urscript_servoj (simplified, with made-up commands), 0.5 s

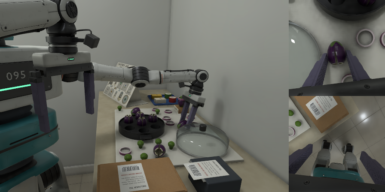R joints 109 5 -75 102 -68 102 -78, 302 41 257, 0 0 -100, 0 -100 0, 128. L joints 70 55 -38 24 56 -107 15, 420 632 42, -16 -19 -97, -78 62 1, 49. Torso joints 376. Base. Camera 707 -259 455, -49 82 -28, 85 52 2
right: servoj([1.8979, 0.0864, -1.3007, 1.7726, -1.1830, 1.7818, -1.3690])
right: rq_move(0)
left: servoj([1.2134, 0.9591, -0.6577, 0.4236, 0.9849, -1.8679, 0.2604])
left: rq_move(158)
set_torso([0.376])
set_base([0.000, 0.000, 0.0000])

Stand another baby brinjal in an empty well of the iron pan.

right: servoj([1.8982, 0.0865, -1.3003, 1.7737, -1.1827, 1.7817, -1.3680])
left: servoj([1.2247, 0.9795, -0.6476, 0.4626, 0.9904, -1.9077, 0.2649])
left: rq_move(165)
set_base([0.000, 0.000, -0.0004])
